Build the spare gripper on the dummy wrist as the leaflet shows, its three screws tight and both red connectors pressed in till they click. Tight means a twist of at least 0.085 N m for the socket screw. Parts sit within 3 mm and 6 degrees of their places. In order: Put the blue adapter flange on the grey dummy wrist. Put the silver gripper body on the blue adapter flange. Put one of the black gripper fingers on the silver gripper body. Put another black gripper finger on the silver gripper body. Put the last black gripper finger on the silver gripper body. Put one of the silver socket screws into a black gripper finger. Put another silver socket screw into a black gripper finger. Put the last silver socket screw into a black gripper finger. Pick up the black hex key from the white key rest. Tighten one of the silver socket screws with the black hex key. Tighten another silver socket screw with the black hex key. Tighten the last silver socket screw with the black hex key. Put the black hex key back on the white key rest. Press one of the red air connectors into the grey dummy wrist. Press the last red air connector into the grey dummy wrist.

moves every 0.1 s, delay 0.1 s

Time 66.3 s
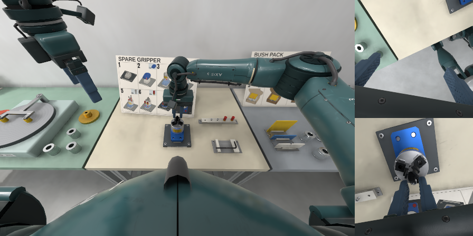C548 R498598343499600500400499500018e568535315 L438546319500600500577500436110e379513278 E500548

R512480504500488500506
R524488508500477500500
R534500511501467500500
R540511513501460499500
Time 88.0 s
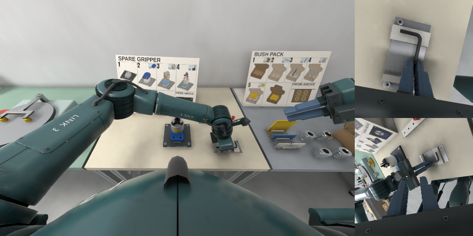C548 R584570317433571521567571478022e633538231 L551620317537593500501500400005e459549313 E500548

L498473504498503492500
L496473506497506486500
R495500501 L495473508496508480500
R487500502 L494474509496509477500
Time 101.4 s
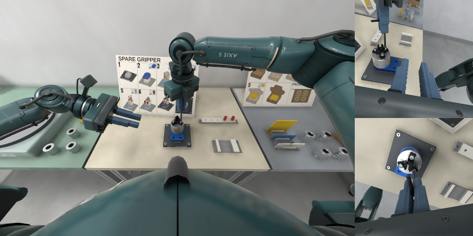C548 R501583335501600498577501563004e573526313 L467572314592539500500500400020e367552259 E500548

R500503500
R500504499500502500500
R500503500500505500500
R500503501500511500500
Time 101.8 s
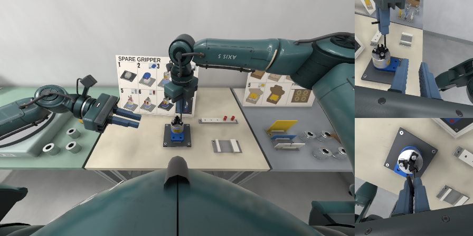C548 R501584335501600498575501566004e573527313 L467572314592539500500500400020e367552259 E500548

R501501501500529500500
R501501501501549499500e500494499
R502501500501559499500
R502501500500560500500
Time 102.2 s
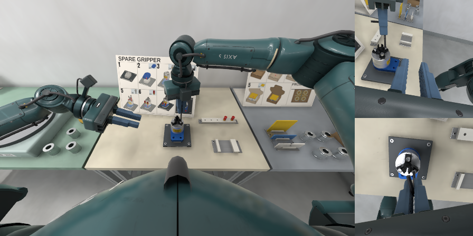C548 R501584335501600498598500522004e573526313 L467572314592539500500500400020e367552259 E500548

R502501500500561500500e503493498
R501501500500561500500
R501501500500561499500
R501501500500561500500
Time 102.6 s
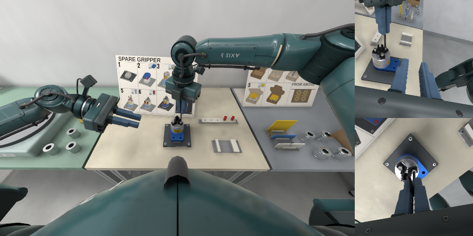C548 R502584335500600499579499439004e574523313 L467572314592539500500500400020e367552259 E500548

R501501499500561500500e500491498
R501501499500561500500
R500500499500561499500
R500500499500561499500
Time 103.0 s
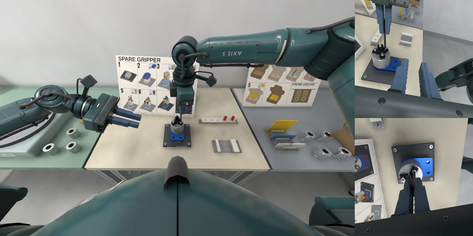C548 R502584335499600499503499400004e574520312 L467572314592539500500500400020e367552259 E500548

R499500499500562499500e496489498
R499500499500561500500
R499501499500560500500
R499501499500561500500
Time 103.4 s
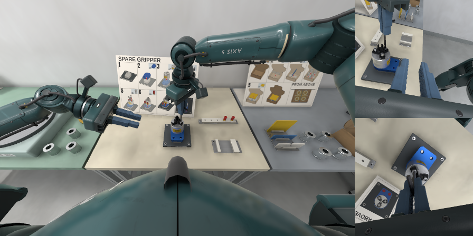C548 R502585334500600500425500434004e573516311 L467572314592539500500500400020e367552259 E500548

R499501500500561499500e494487497
R499501500500560499500
R499501500500561499500
R499501501500561500500
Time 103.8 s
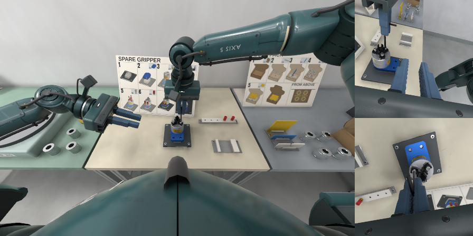C548 R502585334501600500401501516004e571512310 L467572314592539500500500400020e367552259 E500548

R499501501500562500500
R499501501500561500500e491487496
R499501501500561500500
R499501501500557500500
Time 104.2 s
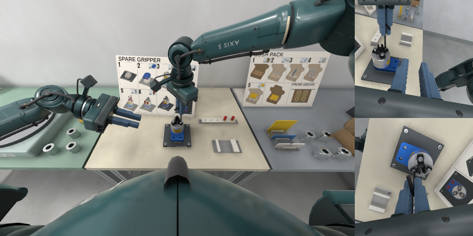C548 R501585334501600500450501586004e568507309 L467572314592539500500500400020e367552259 E500548

R500501501500536500500
R500500501500514500500
hold
hold
